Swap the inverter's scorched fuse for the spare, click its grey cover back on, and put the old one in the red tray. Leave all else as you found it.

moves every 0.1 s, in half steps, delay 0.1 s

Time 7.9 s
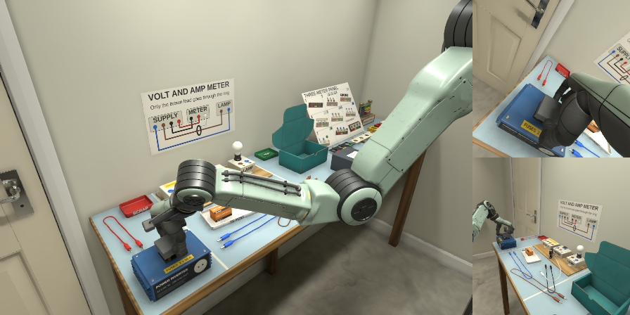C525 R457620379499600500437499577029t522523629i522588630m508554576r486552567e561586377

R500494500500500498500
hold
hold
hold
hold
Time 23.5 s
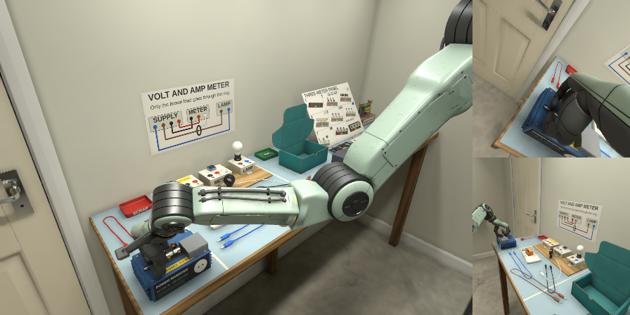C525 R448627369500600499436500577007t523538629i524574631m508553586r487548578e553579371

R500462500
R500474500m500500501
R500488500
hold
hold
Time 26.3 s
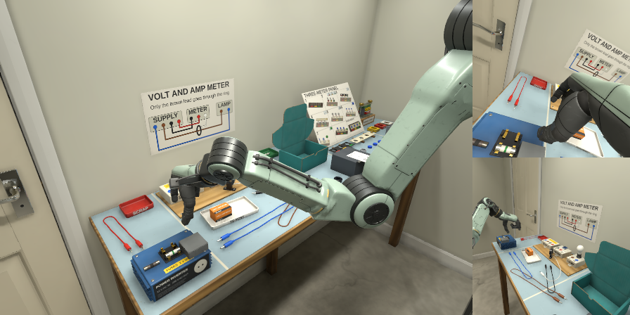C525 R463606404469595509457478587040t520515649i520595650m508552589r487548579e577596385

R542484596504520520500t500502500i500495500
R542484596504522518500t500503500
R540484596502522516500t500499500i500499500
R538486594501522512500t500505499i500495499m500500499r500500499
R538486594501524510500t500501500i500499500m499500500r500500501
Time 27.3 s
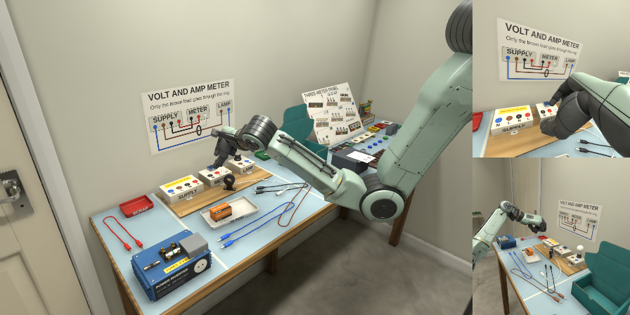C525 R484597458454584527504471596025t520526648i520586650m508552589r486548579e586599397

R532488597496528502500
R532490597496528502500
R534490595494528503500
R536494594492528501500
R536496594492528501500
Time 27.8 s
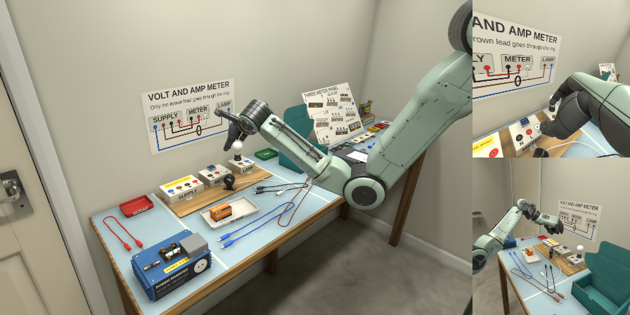C525 R493594486459585534530477593027t520524649i520588650m508552590r487548580e579595408

R538498594492528499500
R537500592490528499500
R539504590488528499500
R543508587486528500500
R545510587486526498500
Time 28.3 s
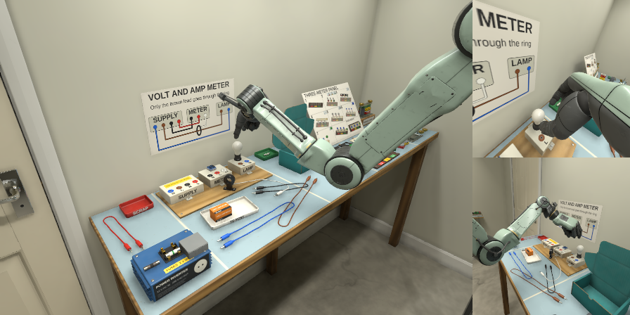C525 R505595512469589534554487583027t520524649i520588650m508552590r487548580e572587423

R545512587484526498500
R544516583484528498500
R543522575485524496500
R543530567487520496500
R541538557490516497500
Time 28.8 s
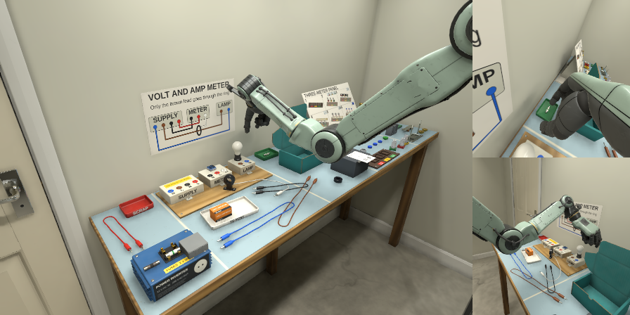C525 R517600535479594526572497569027t520524649i520588650m508552590r487548580e568576440

R538544548492512497500
R535548538493508495500
R530550533495506495500
R530552529496506497500
R527550527496506497500
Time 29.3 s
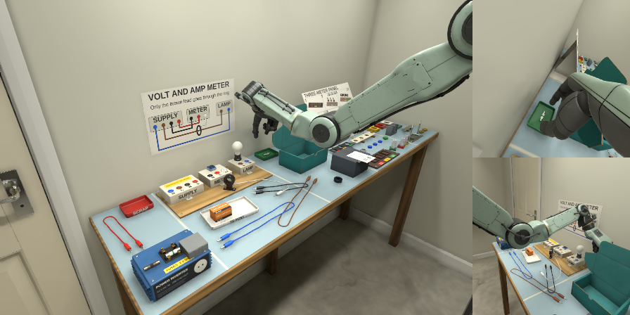C525 R528614546485597521579499562027t520524649i520588650m508552590r487548580e570571448

R523550521
R516550516500502498500
R511544509
R507532505
R504518501
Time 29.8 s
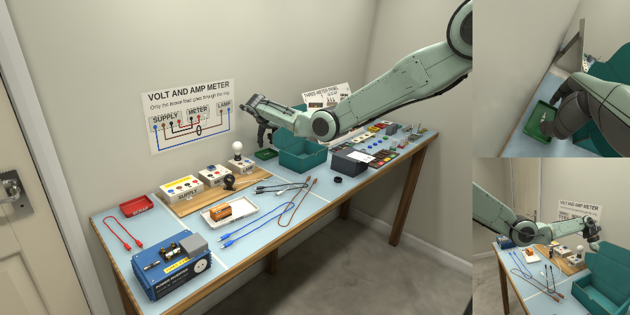C525 R533627551487597519580499560027t520524649i520588650m508552590r487548580e571569451

hold
hold
hold
R500500500
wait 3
R502516502
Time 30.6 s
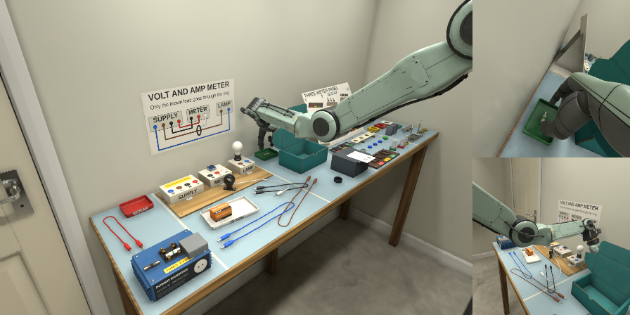C525 R533629551487597519580499560027t520524649i520588650m508552590r487548580e571569451

R504530503500502500500
R502534504
R500530502
R502526500
R502520498
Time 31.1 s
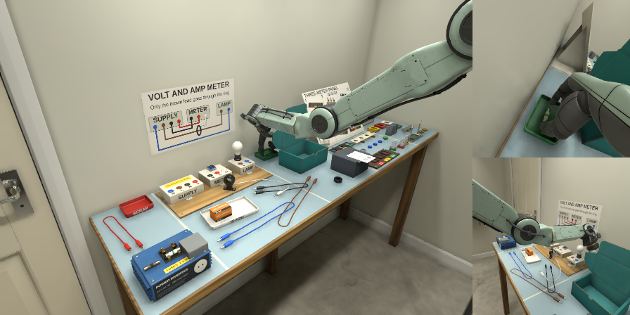C525 R534637552487597519581499559027t520524649i520588650m508552590r487548580e570567452

R500512498
hold
Rt499500500
Rt499499500
R500506500t499501500i499499500
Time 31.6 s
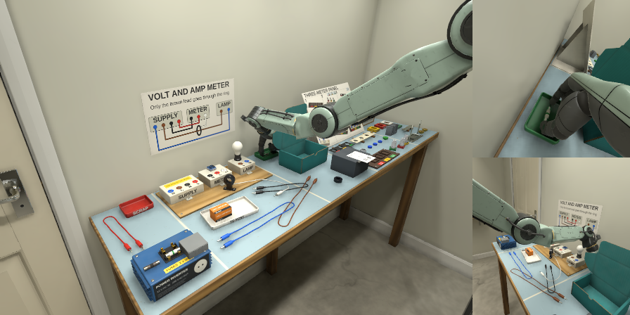C525 R534638552487597519581499559027t519525648i520588650m508552590r487548580e570567452

Rt500504500i500496500
hold
Ri500495500
Rt500504500i500495500
Rt500504500i500495500
Rt500505500i500495500
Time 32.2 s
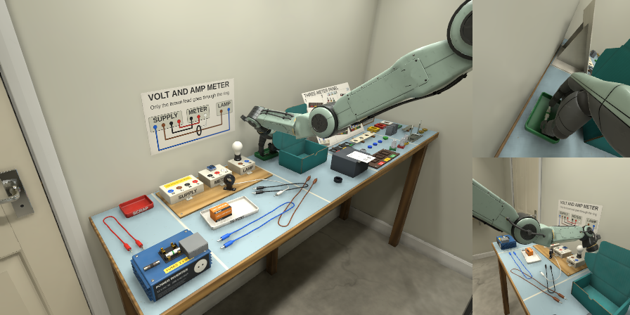C525 R533638552487597519581499559022t519526649i520582650m508552590r487548580e570566452

Ri500495500
Rt500503500i500498500
Rt501507499i501495499m500500497r500500497
Ri501494498m500499496r500500496
Rt501510498i501493498
Rm500500496r500500496
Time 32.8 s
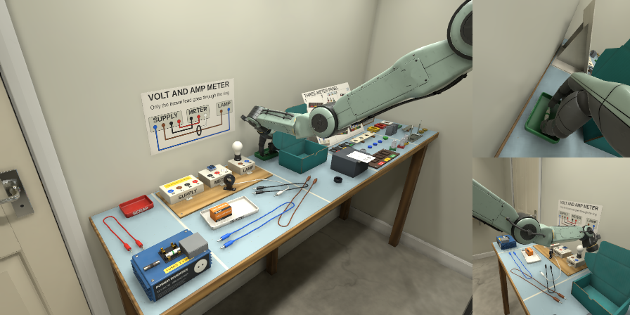C525 R533638552487597519581499559020t519526649i521579650m508552587r487548577e570567452

Rm500500496
Rm500500496r500500497
Rm500500496r500501497
hold
R502504502m500501497r500501498
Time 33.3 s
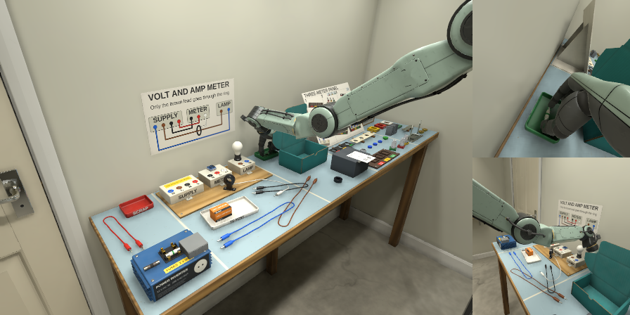C525 R533638552487597519581499559020t519527649i521579650m508552581r487549572e570567452

R502492502r500501498
R502478500
R498454496t500508499i500495499m500501499r500501499
R493438493t500506499i500496499m500500501r500500501
R489428491m500500502r500500502
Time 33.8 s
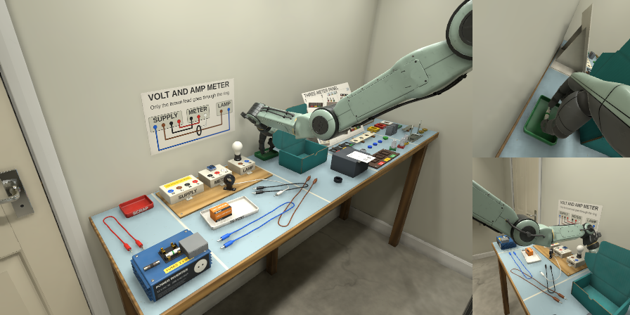C525 R533630552487597519581499559020t519528649i520580650m508553578r487550570e571569451

R484424486500498500500m500500503
R473422475504494503500i501494499r500500502
R461424464507490505500t501506499i501493499r500500501
R456426453508486503500t501507499m500500499r500500499
R453430445510482503500t501508499i501492499
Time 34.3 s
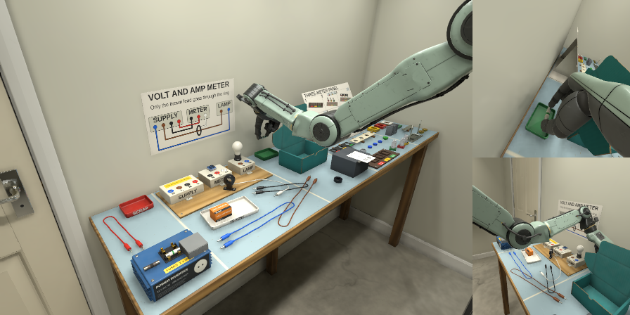C525 R526609545483596523577499564020t519528649i520580650m508553581r487550572e570573444

R456444437512476503500m500500498r500500498
R459456432516470500500i501492498
R465470432518468498500
R470482433518468498500
R474490435516468498500
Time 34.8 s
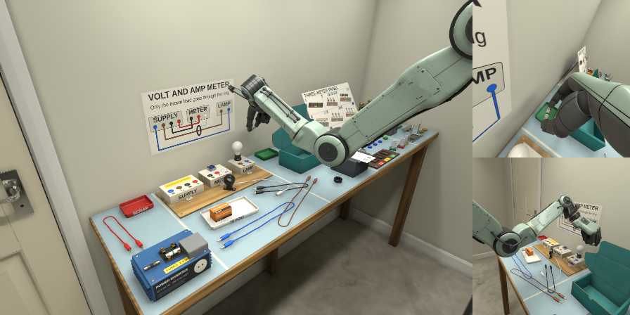C525 R515596527476592531558488580019t519528649i520580650m508553579r487550570e573585429

R476492436516466496500
R476492436518466496500
R476494434516466496500
R474494433516466496500
R474494433516466496500
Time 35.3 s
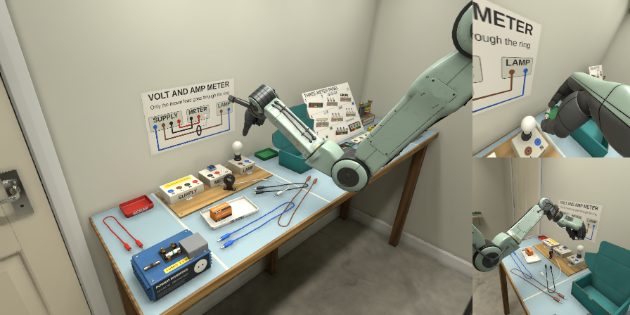C525 R507593509469588536529473592019t519528649i520580650m508553579r487550570e583595414

R476498432514466496500
R476500432512466497500
R473500431512466497500
R473500431511466495500
R473502431511466495500
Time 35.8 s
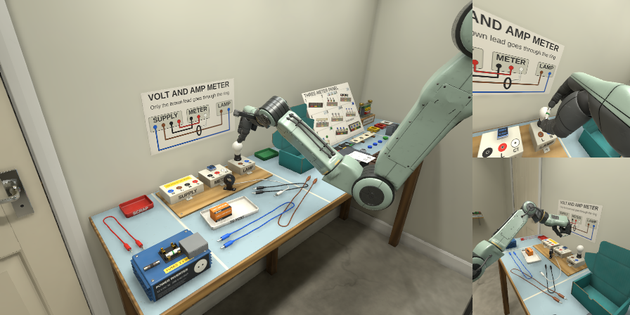C525 R500592490461585536497460591019t519528649i520580650m508553579r487550570e593600404

R473504429511466495500
R473504429509464493500
R473506427509464493500
R473506427509466493500
R471508427509466493500
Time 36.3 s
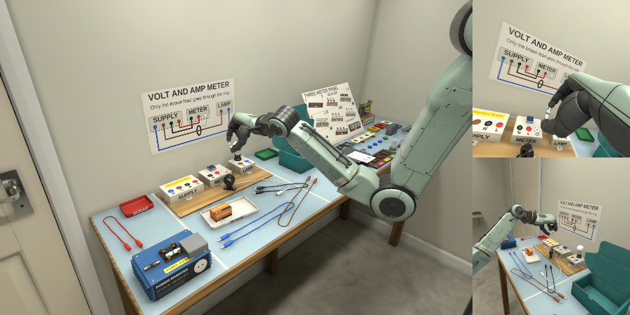C525 R492593469456584531465451580019t519528649i520580650m508553579r487550570e601603397

R471508427509464493500
R473508429507464491500
R471506431507464491500
R471508431507464491500
R471508431507464491500
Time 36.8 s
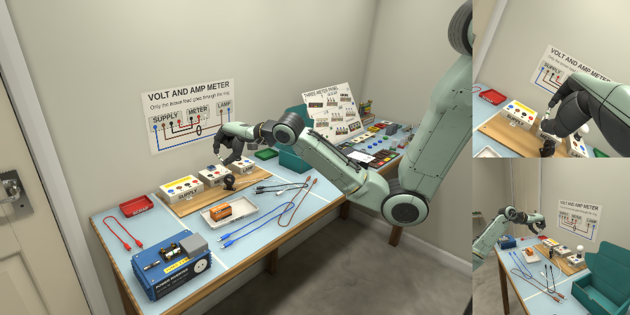C525 R484595449453585524437449559019t519528649i520580650m508553579r487550570e604603395

R472508433505464489500
R472510437505466489500
R470510439505466489500
R470508439504464487500
R472508439504464485500
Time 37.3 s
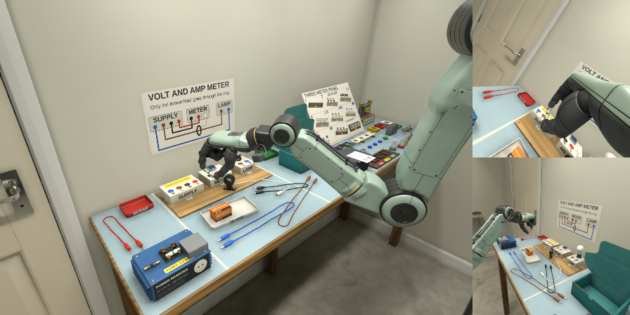C525 R476598428457589513415455528019t519528649i520580650m508553579r487550570e599603395

R473510441502466486500
R471510443502466486500
R471508445504466485500
R471508447502466486500
R471510447502466484500
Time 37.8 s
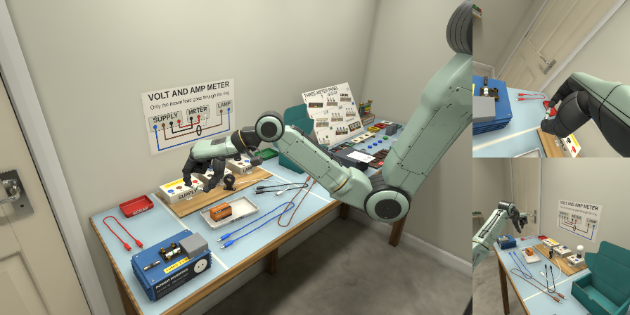C525 R469600413466594506406466499019t519528649i520580650m508553579r487550570e588600397

R474510449502466484500
R474510449502468484500
R472510449502468484500
R472510451502468484500
R474510451502468484500
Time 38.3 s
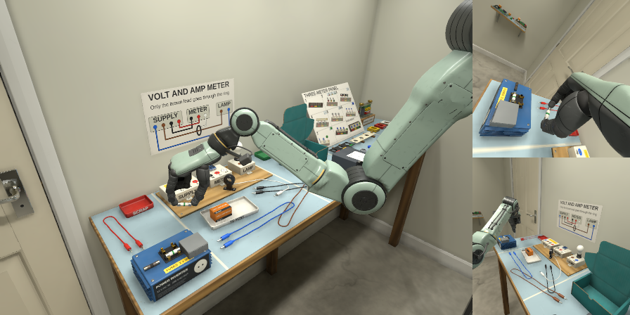C525 R461604397482598499408483465019t519528649i520580650m508553579r487550570e572593398

R474512449502466484500
R472514449502468484500
R474526453502470484500
R479540456502474486500
R487542473501484492500
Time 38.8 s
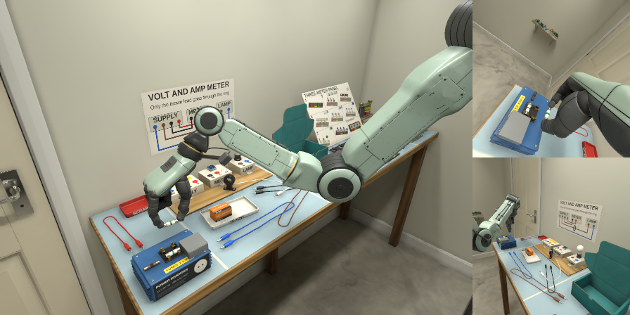C525 R455610384497600499420497441019t519528649i520580650m508553579r487550570e557584397

R495536491500492498500
R500520498
Rt501506499i501495499
Rt501505499m500500501r500500501
R500502500m500500502r500500502
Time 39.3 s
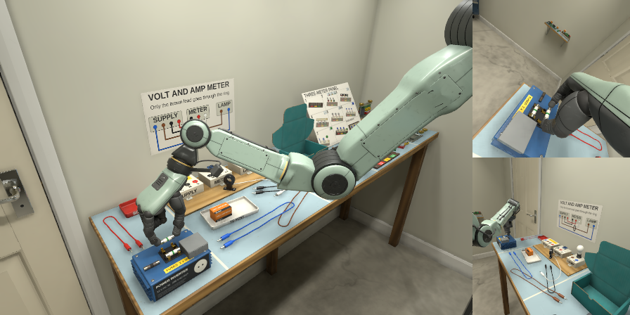C525 R454616382499600499423499436020t520528649i521580650m508553579r487550570e556583396

Rt500505499i500495499m500500503
hold
hold
R500512498
R498524496500502500500
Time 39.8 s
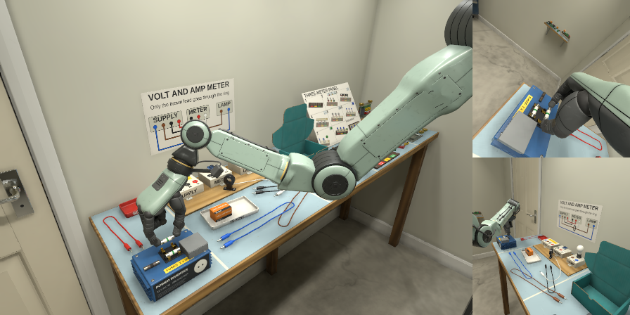C525 R454616381499600499423499436020t520528649i520580650m508553581r487550572e557583396

R498524498
R500516500
R500510500
hold
hold
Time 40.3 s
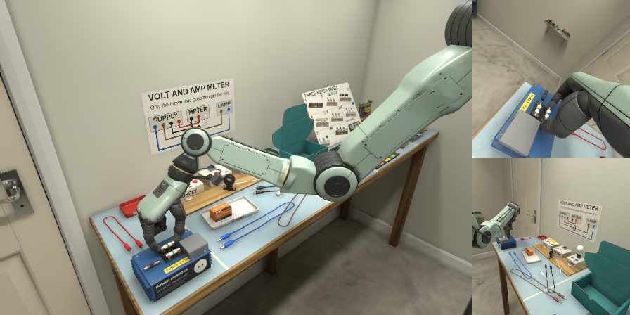C525 R454621381499600499423499437020t520528649i520580650m508553581r487550572e557584396

Rt500506499i501494499r500499501
Rt500507499
Ri501493499m500500499r500500499
Rt500508499m500500498r500501498
Rm500500497r500501498
R498500500i501493498r500501498
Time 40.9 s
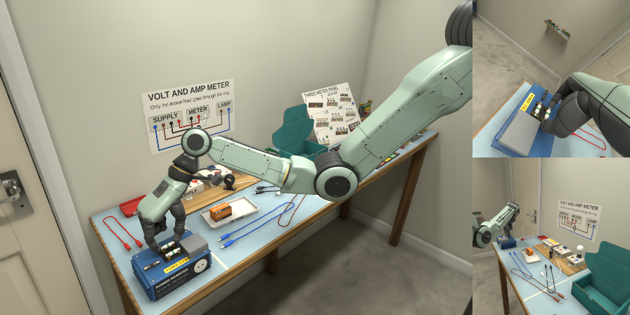C525 R454621381499600499422499437020t520528649i520580650m508553580r487550571e557584396

hold
hold
R500502500
R500500500
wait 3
Rm500501499
Rt500504499i500497499
Rt500499500i500501500m500499500
Rm500499501
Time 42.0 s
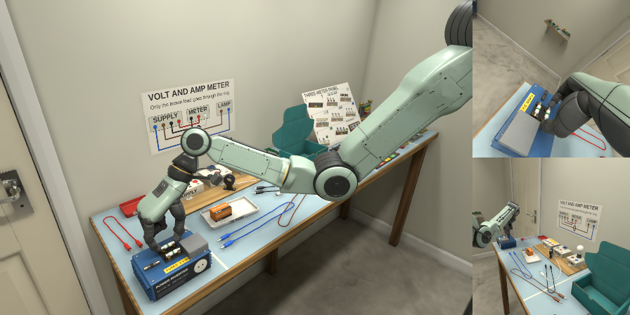C525 R453620381499600499423499437022t520526649i520581650m508553578r486551569e557584396

Rt500499500
Rt500499500i500501500
Rt500498500i500502500
Rt500496500i499504500
hold
Rt500499500i499503500m500500504r500499504
Rt500502500i500502500m500500507r500499506
R500496502t500503500m500500507r500499506
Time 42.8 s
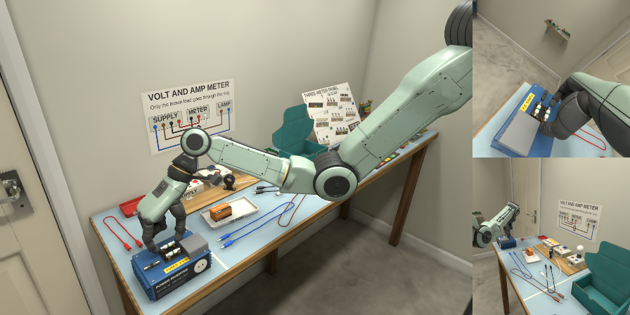C525 R453620381499600499423499437027t519523649i520585650m508552581r487550572e557584396

R502492502m500500503r500499506
R502488502m500500503r500499504
R502486502m500500503
R500488502
Rm500500502r500500501
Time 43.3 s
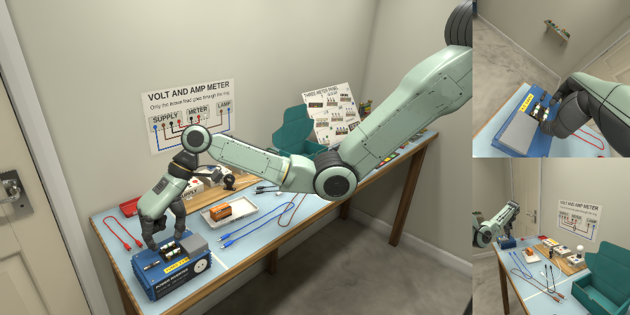C525 R454618381499600499422499437025t520525649i520587650m508552588r487549579e557584396

hold
hold
Rt500501500
Rt500505500i500496500
Rt500508500i501492500
Rt500510500i501490500
